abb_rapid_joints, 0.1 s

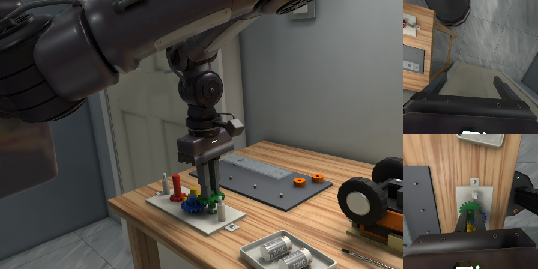R joints 116 45 -122 123 -69 8 79, 397 -179 51, 0 0 -100, -100 8 0, 14. L joints 142 25 -146 71 -84 52 115, 554 307 292, 0 0 -100, 0 100 0, 110. Torso joints 630. Base. Camera -135 -656 373, 71 65 -28, 65 -75 -9
T_ROB_R: MoveAbsJ [115.8,44.8,-121.7,122.7,-69.4,8.1,78.7], vmax, fine, tool0;
T_ROB_R: g_MoveTo 14.4;
T_ROB_L: MoveAbsJ [142.4,24.6,-146.0,70.7,-83.8,51.8,114.9], vmax, fine, tool0;
T_ROB_L: g_MoveTo 110.0;
Set_torso [629.9];
Set_base [0.0,0.0,0.0];

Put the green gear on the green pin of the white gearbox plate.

T_ROB_R: MoveAbsJ [114.9,44.7,-121.9,122.6,-68.9,7.1,78.7], vmax, fine, tool0;
T_ROB_R: g_MoveTo 9.6;
